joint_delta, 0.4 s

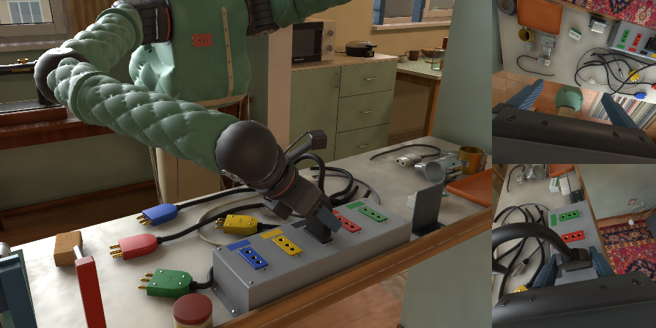R joints 82 37 -86 59 -51 72 103, 1007 -243 979, -1 71 -70, 100 -1 -2, 57. L joints 112 31 -94 88 -72 97 -123, 835 96 1276, 0 0 -100, 0 -100 0, 110. Torso joints 690. Camera 1478 -676 1338, -79 48 -39, 52 85 -1

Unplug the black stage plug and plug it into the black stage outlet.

R520506504506501517515500 L500500500499500500500500
